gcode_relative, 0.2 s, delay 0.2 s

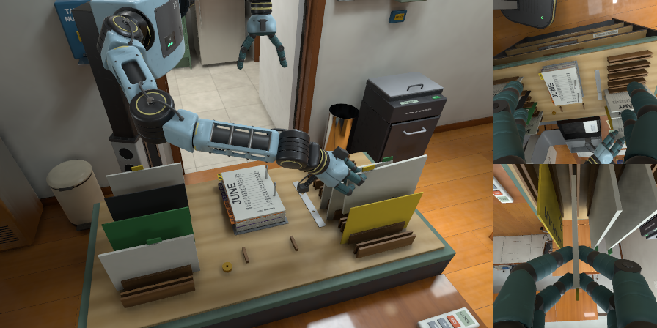R 693 -386 219, 72 34 -61, -40 92 4, 0, tips 18 -7 129, 19 8 130, -19 9 130, -19 -6 130. L 418 -71 372, 5 -23 -97, 97 23 0, 112, tips 19 66 131, 19 -66 131, -19 -66 131, -19 66 131. Base. Camera 534 -999 768, -14 75 -65, 99 17 -2

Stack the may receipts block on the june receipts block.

T1 G91 G1 X1.4 Y-1.8 Z16.5 A5.5 B-5.1 C-3.0 S0.6
